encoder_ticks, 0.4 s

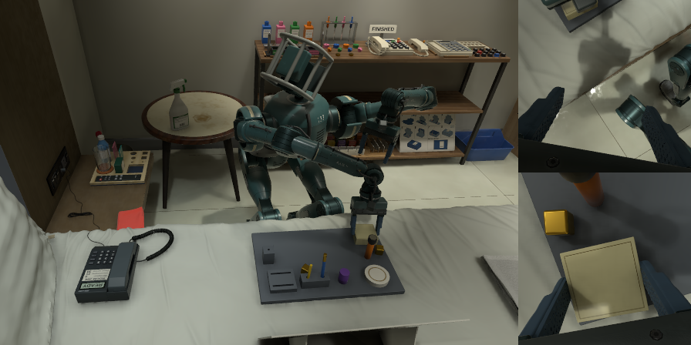R joints 112 -7 -119 63 109 -71 -98, 553 56 627, 26 -7 -96, -31 -95 -1, 74. L joints 130 50 -93 113 122 -90 10, 374 152 809, 14 -21 -97, -83 -56 0, 85. Torso joints 14. Base. Camera 1333 -616 1547, -76 27 -59, 31 95 4
3326,1967,695,2767,3292,1239,938,74,3523,2617,986,3332,3438,1023,2167,85,14,0,0,2048

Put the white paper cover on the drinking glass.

3394,2028,709,2859,3315,1235,908,72,3523,2617,986,3333,3437,1024,2168,85,14,0,0,2048
